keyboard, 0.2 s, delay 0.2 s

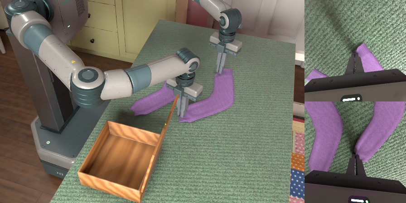R 116 930 841, 0 100 0, 80 0 -61, 5. L 305 930 1101, 0 100 0, 80 0 -60, 3. Base. Camera 945, 0 72 70, 100 0 0

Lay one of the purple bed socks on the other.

R> d6 r21 s4 z2 L> d4 r22 s4 z3
